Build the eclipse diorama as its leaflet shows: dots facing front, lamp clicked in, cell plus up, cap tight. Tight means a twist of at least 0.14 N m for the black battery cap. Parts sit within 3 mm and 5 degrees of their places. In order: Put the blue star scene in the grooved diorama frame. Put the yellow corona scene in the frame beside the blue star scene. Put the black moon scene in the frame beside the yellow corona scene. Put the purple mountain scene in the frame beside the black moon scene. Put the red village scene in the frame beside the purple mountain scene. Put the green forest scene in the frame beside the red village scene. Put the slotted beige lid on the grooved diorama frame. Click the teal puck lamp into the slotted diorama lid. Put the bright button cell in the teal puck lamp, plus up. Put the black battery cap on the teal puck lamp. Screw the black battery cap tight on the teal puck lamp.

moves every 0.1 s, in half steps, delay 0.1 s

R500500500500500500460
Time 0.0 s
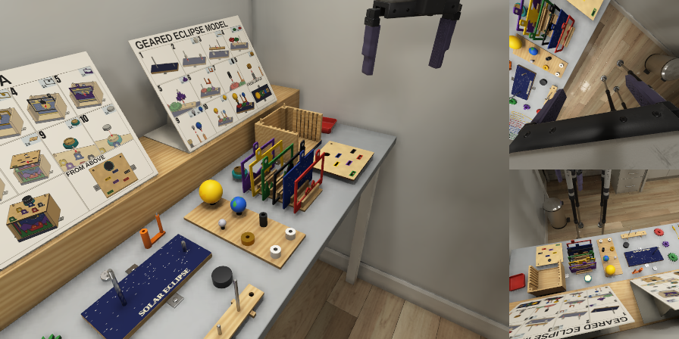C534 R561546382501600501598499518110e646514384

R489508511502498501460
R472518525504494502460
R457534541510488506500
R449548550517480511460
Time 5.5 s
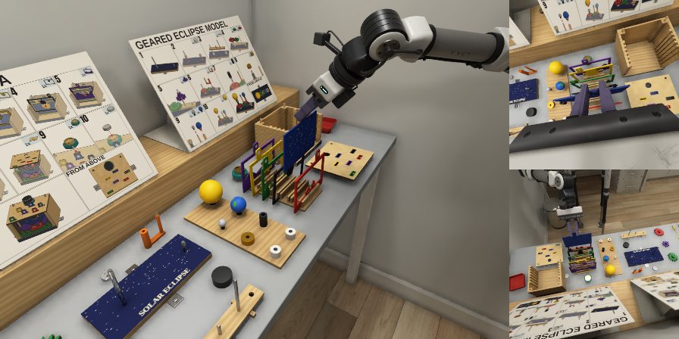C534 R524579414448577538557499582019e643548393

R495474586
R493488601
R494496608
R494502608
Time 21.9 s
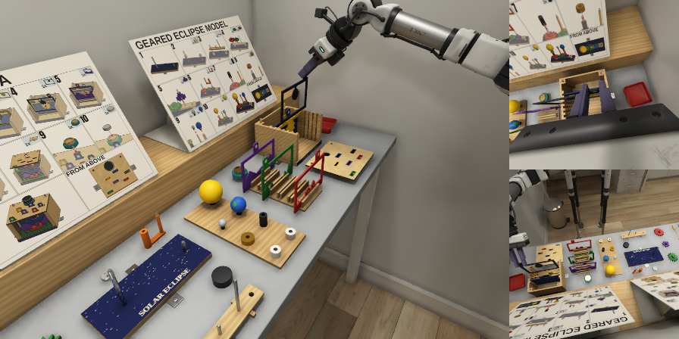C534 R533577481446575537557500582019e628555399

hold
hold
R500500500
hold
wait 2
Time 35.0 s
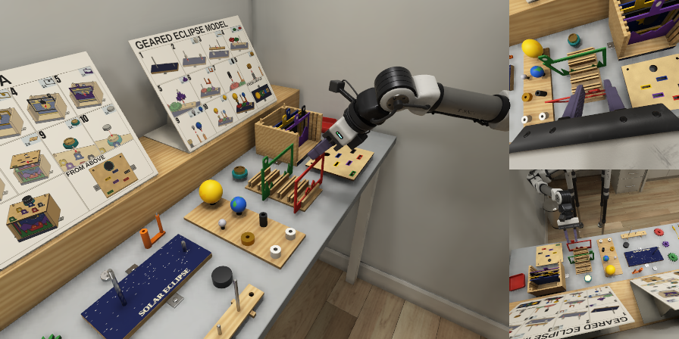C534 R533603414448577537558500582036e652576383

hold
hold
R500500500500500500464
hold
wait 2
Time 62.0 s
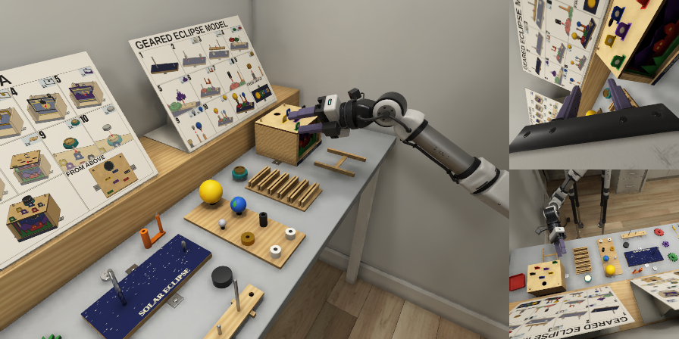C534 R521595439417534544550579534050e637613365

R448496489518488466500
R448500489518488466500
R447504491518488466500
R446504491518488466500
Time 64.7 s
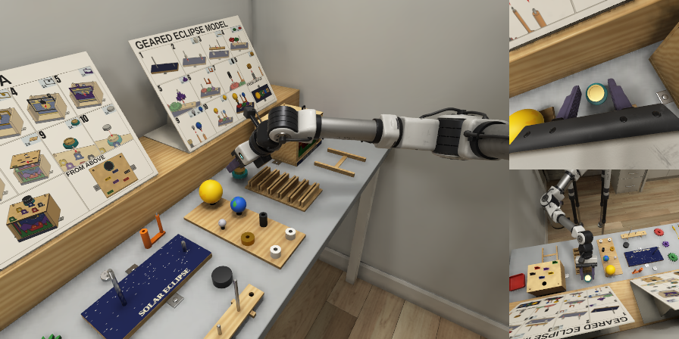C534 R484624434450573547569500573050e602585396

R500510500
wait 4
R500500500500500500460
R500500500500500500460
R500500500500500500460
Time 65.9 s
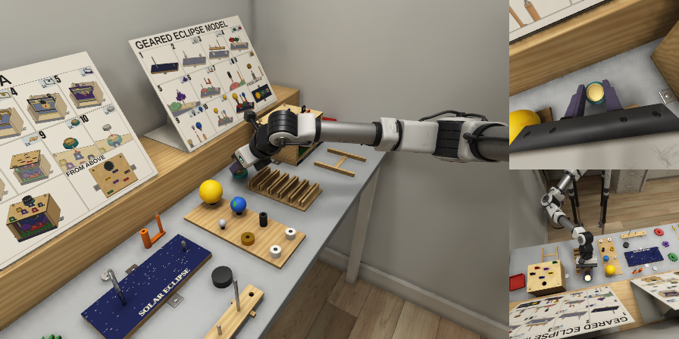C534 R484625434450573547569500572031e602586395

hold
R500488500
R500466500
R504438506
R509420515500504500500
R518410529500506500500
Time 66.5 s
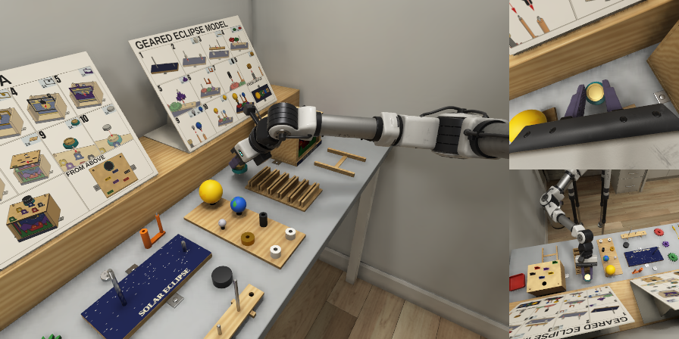C534 R484619434450573547569500572031e602584396

R526412543500510500500
R537418558500510500500
R543430570500512500500
R550444579500514500500
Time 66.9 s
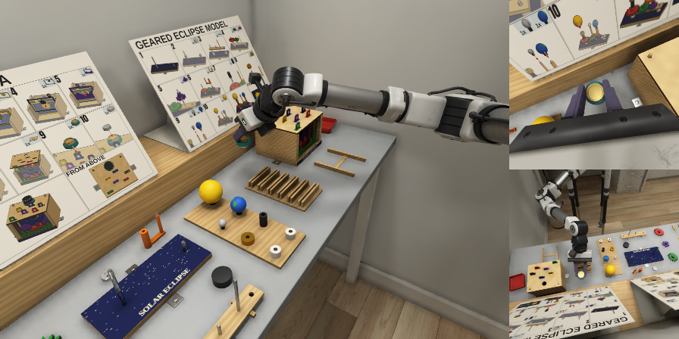C534 R489602442453573550573500568031e604575399

R552456584500514500500
R557468588500514500500
R558476591502512501500
R556488590502510501500
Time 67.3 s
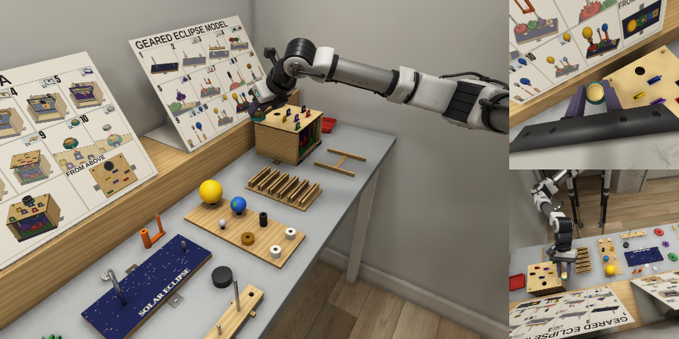C534 R500593458458573554579500561031e608569401

R553498587500510500500
R547510576500508500500
R537520556
R522526535
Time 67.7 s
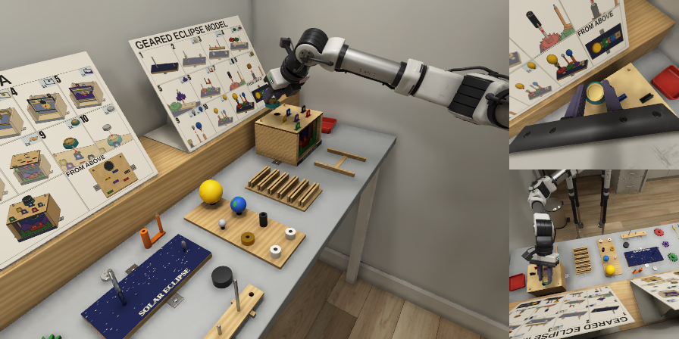C534 R510592475462573557583500555031e610567401

R511526515
R501520503
R500510500
hold
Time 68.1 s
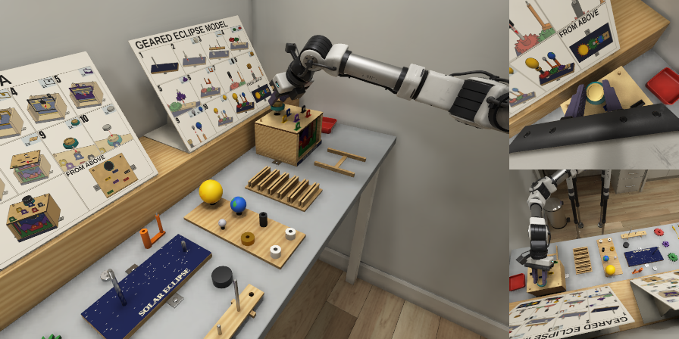C534 R513596480462573557583500555031e611569400

hold
hold
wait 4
R499504497
R499508497
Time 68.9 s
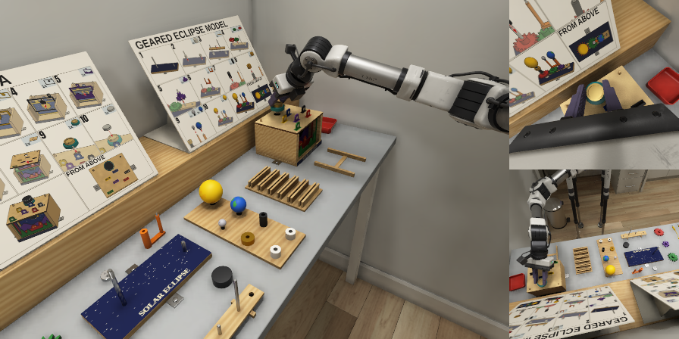C534 R513597480462573557583500555031e611569400

R498510499
R500510500
R500510500
R500510500
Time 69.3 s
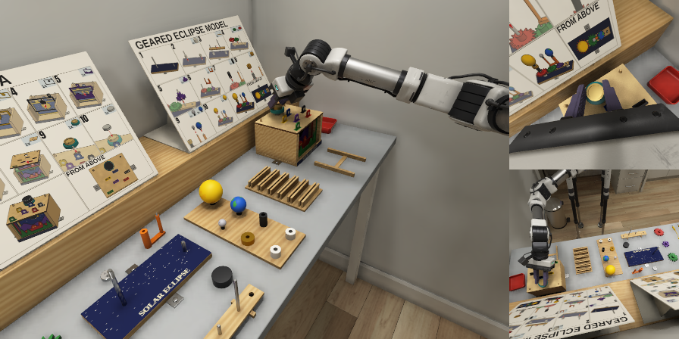C534 R513599480462573557583500555031e611570400

R500512500
R500516500
R500518500
R500518500
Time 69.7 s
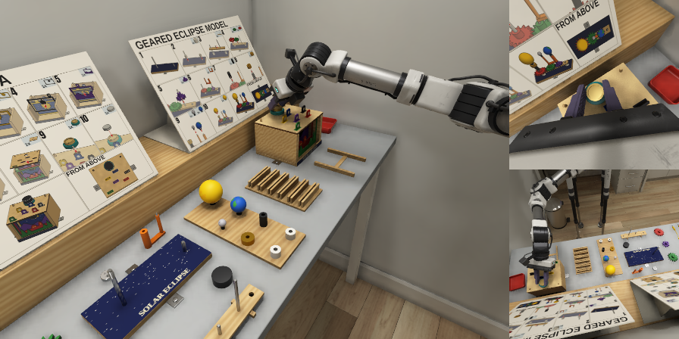C534 R513600480462572558583500555031e611571400

R500522500
R500526500
R499528502
R500526500
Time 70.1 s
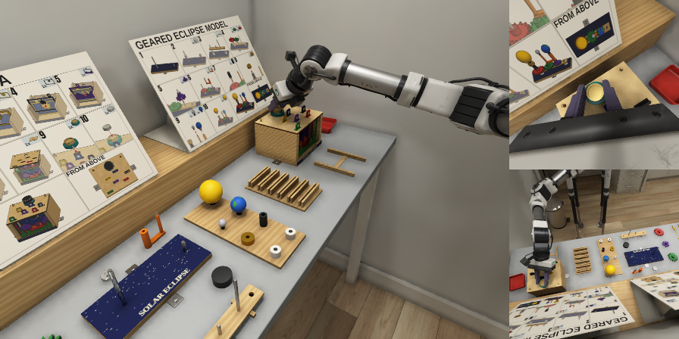C534 R513601480461572558583500555031e611572400

R500530500
R500532500
R499504502498500499500
R499504502496500498500
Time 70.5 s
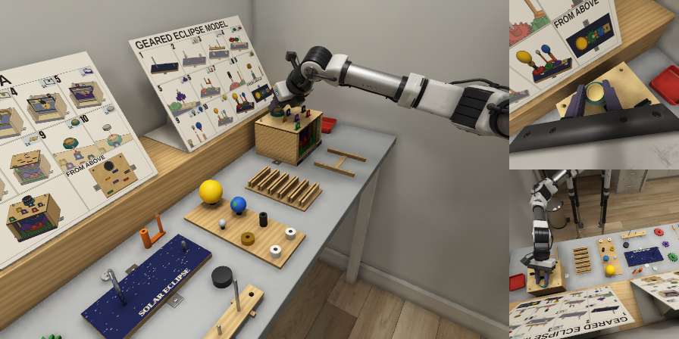C534 R513601480461571559583500555031e612573399

hold
hold
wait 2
R501504498499500497514
R501504498497500497511
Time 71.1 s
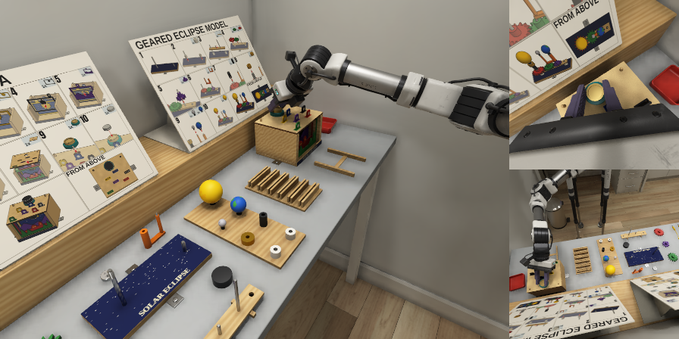C534 R513601480461572558583501555031e611572400

hold
hold
hold
R502502501
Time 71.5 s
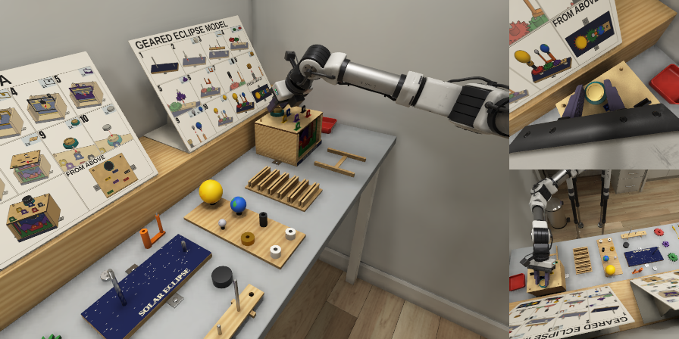C534 R513602480462573557583500555043e611572400

R500496500
R496480494
R487468484
R471472460
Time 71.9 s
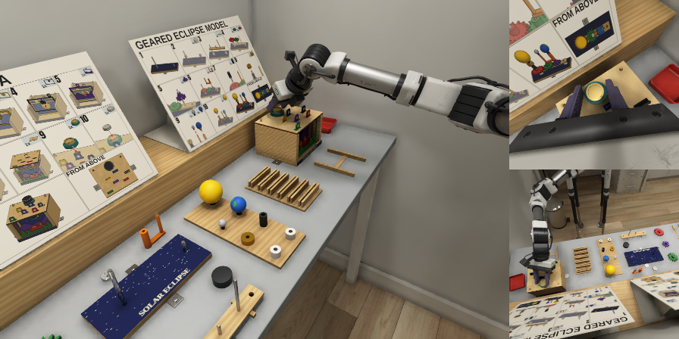C534 R513601479462573557583500555042e611571400

R456488439500496500500
R442500420500490500500
R436504413500486500500
R432508407500484500500
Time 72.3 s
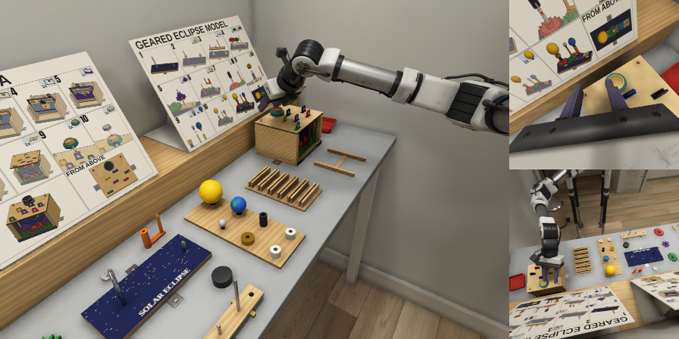C534 R505597469460573556582500558042e609571400

R431510405500482500500
R433512405500478500500
R432512407500476500500
R433514405500474500500
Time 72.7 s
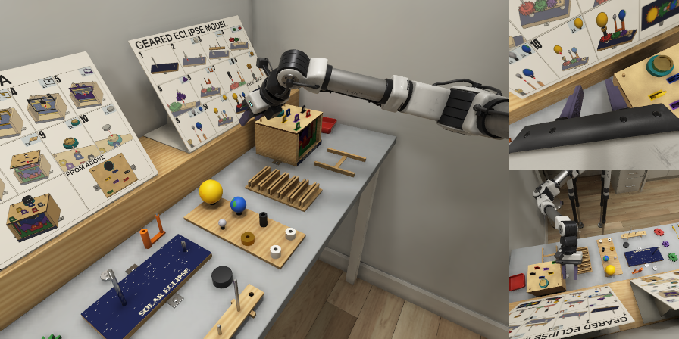C534 R491598450454573551574500567042e604573400

R431514405500474500500
R431514405499472502500
R433514405499470502500
R434516403500470500500
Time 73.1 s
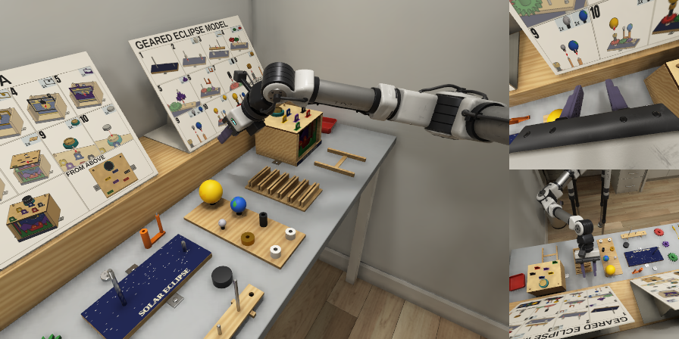C534 R477601431445572542561500580042e598575399

R434516403500470500500
R434516403498470499500
R433516405499470502500
R433518405499470502500
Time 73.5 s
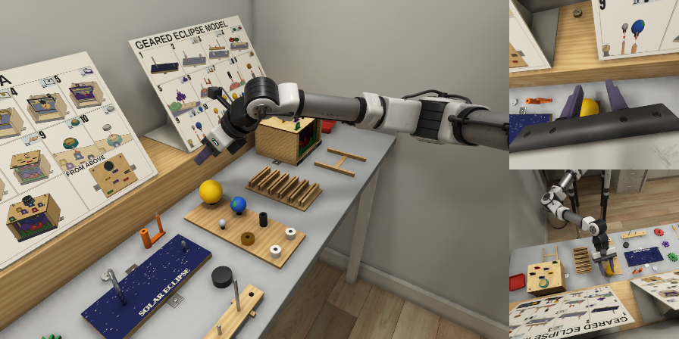C534 R466604414438572531545500589042e589577398

R436520404500470500500
R436518404500472500500
R436518404499472502500
R435522406499474502500
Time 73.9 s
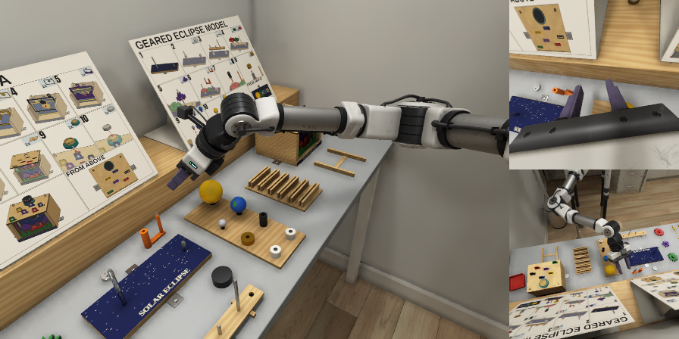C534 R452608395433573517526501597042e578578395

R435522406500476500500
R436524404500478500500
R437524407499480502500
R439526408499482502500e436496467
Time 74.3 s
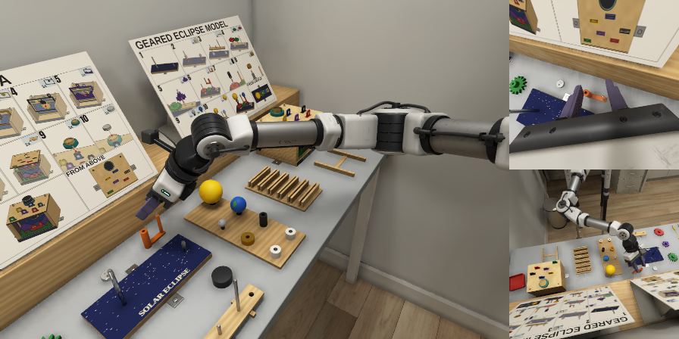C534 R439612376431573505508501600042e565578390

R441528413500484500500e435498463
R446528421500488500500e442502461
R456532434
R471528455499498502500
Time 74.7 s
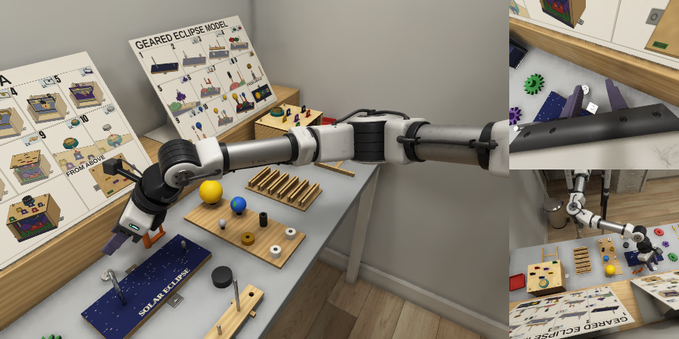C534 R425618356431572496495501600042e552579383

R485524474
R493514491
hold
hold
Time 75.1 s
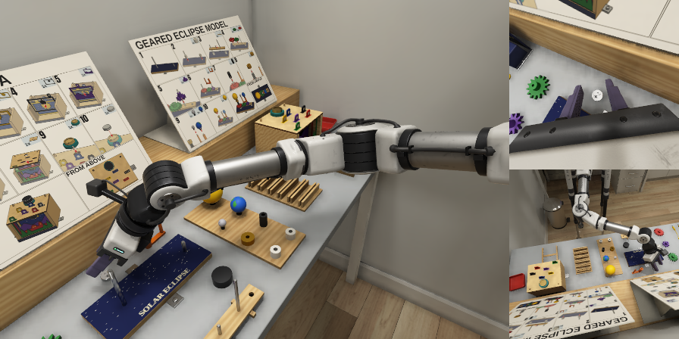C534 R421623350431572495494501600042e548580378

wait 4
R502514501502500501500
R502526501504498502500
R502532501
R499526502
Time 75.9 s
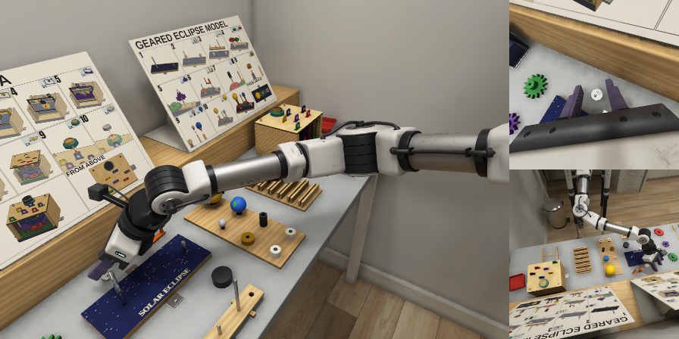C534 R421626350430572495494500600042e548582378

R500522500
R501516498
R500510500
hold
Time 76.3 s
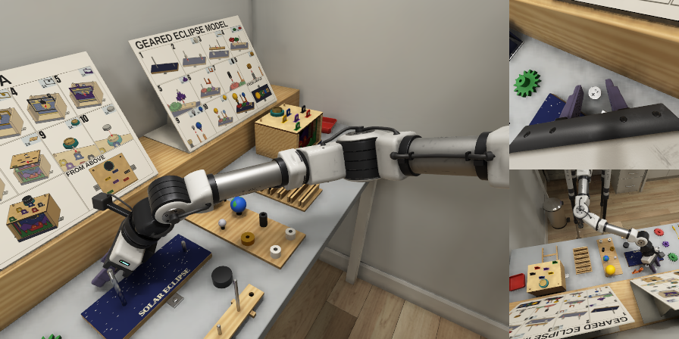C534 R421630350430572495493500600042e549584377

hold
hold
hold
R500500500500500500497
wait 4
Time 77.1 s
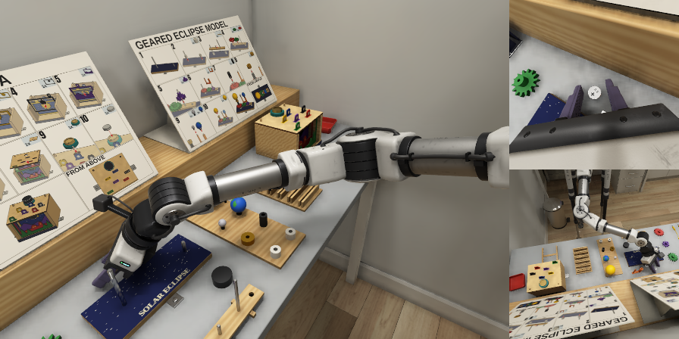C534 R421631350430572495493500600042e549584377

R500500500500500500497
hold
R500500500500500500497
hold
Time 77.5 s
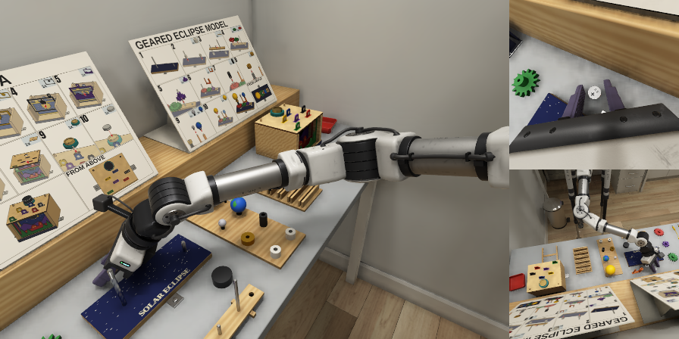C534 R421631350430572495493500600036e549584377

R500500500500500500497
hold
R500500500500500500497
hold
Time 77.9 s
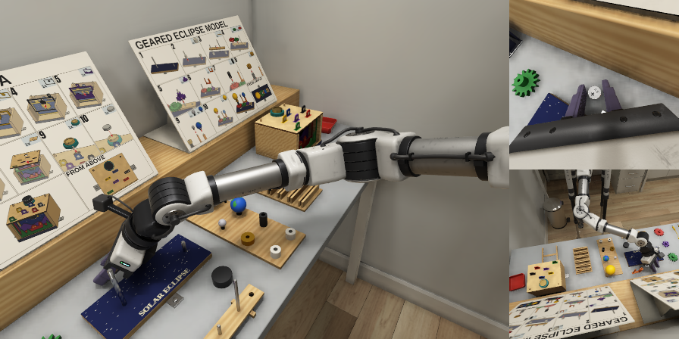C534 R421631350430572495493500600027e549584377

R500500500500500500497
hold
R500500500500500500497
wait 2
R504486502
R506464507
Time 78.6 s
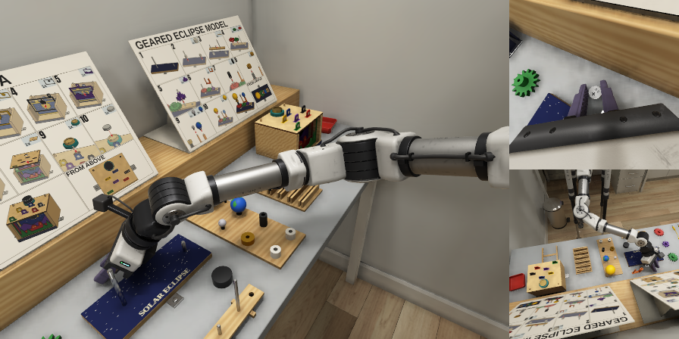C534 R421631350430572495493500600023e549584377

R516444524500502500500
R531436545500506500500
R545438568500510500500
R555446581500512500500
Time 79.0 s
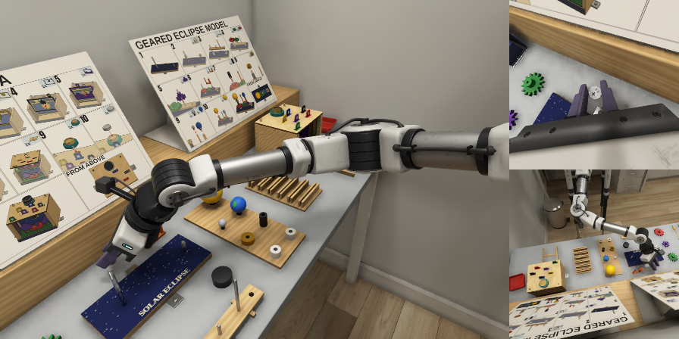C534 R425621354430571497495500600023e552580381

R560456590500516500500
R563464593500520500500
R563468593500522500500
R563472595500524500500
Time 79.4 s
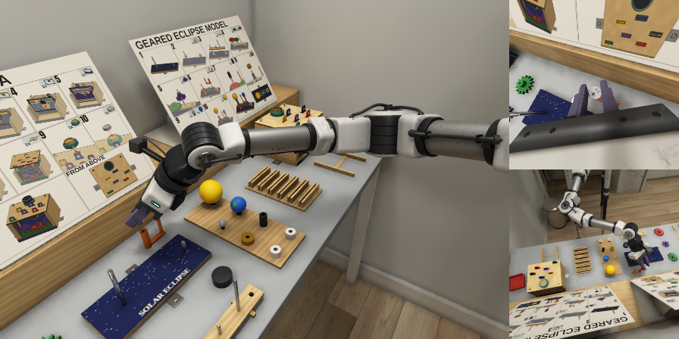C534 R436612371430571504506500600023e565578390

R564474598501524498500
R564476598499526497500
R566476597498528499500
R566480597500530500500e558490517
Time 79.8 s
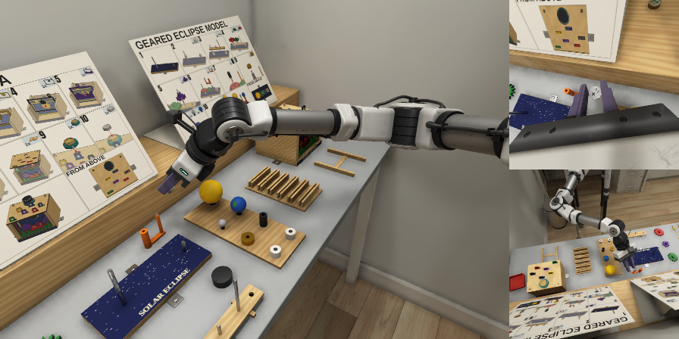C534 R449606391432571516523500597023e577577395

R566480597500530500500
R565482598501530498500
R567482599501530498500
R567482599500530500500
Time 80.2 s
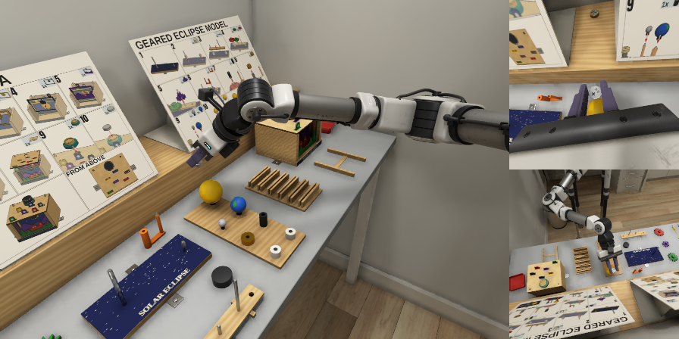C534 R461602408436571528540500592023e588576398

R568484597500530500500
R568486597500530500500
R568486597501528498500
R570486598500528500500
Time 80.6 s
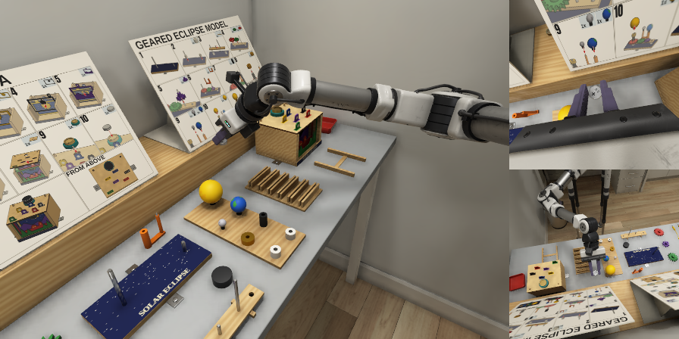C534 R477599430444571542560500580023e597574399

R570488598500526500500
R568490597500524500500
R568490597501522498500
R569488595502520501500
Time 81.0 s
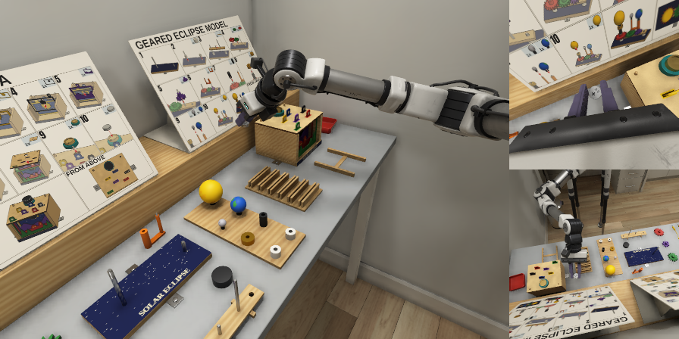C534 R491596449453572551573500568023e604573400

R567490595502518501500
R567494595500516500500
R562496586500512500500
R554500574
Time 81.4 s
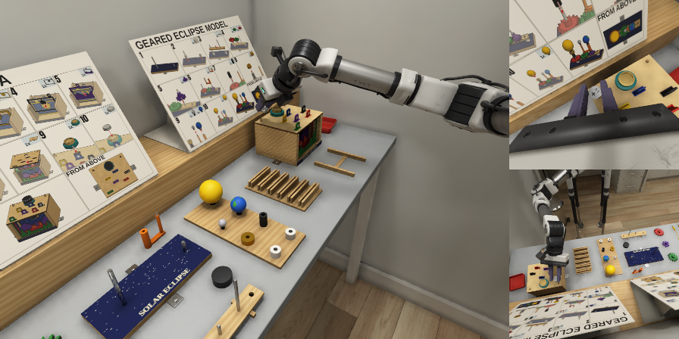C534 R503595466459571557581500559023e609571400

R537506552
R520514530
R506514511
R501510503500502500500
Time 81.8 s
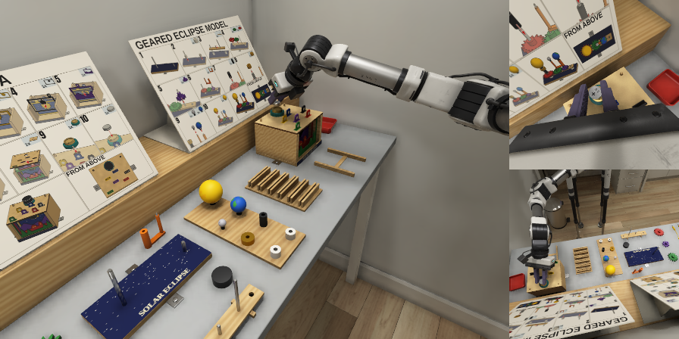C534 R512596480461571558583500556023e611570400

hold
hold
hold
hold
hold
